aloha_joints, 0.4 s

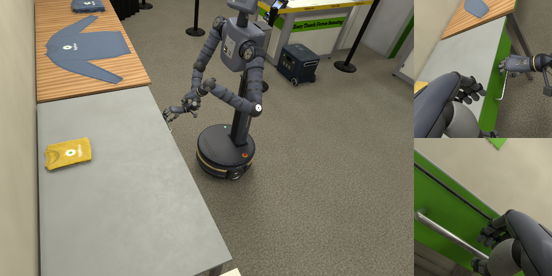R joints 30 -2 -83 50 -60 -63 118, 573 52 730, 69 -1 -72, 72 -1 69, 25, tips 14 26 124, 21 66 125, 4 67 125, -12 67 121, -28 69 109. L joints 19 47 -11 117 -111 83 162, 469 247 977, 0 0 -100, -64 77 0, 62, tips 15 -9 125, 21 -86 126, 4 -85 125, -13 -85 122, -27 -88 109. Torso joints 746. Base. Camera 1016 1498 2026, -34 -63 -69, -91 40 8
[0.340, 0.823, -0.194, 2.043, -1.943, 1.441, 2.834, 0.64, 0.015, -0.009, 0.125, 0.021, -0.086, 0.126, 0.004, -0.085, 0.125, -0.013, -0.085, 0.122, -0.027, -0.088, 0.109, 0.525, -0.039, -1.453, 0.875, -1.048, -1.108, 2.062, 0.26, 0.014, 0.026, 0.124, 0.021, 0.066, 0.125, 0.004, 0.067, 0.125, -0.012, 0.067, 0.121, -0.028, 0.069, 0.109, 0.746, 0.000, 0.000, 0.000]

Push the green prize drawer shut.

[0.341, 0.822, -0.194, 2.041, -1.942, 1.441, 2.833, 0.64, 0.015, -0.008, 0.125, 0.021, -0.085, 0.126, 0.004, -0.085, 0.125, -0.013, -0.086, 0.122, -0.027, -0.088, 0.109, 0.473, 0.096, -1.420, 1.224, -0.983, -1.198, 1.852, 0.38, 0.015, 0.020, 0.124, 0.021, 0.074, 0.125, 0.004, 0.075, 0.125, -0.012, 0.075, 0.122, -0.027, 0.077, 0.109, 0.746, 0.000, 0.000, 0.000]
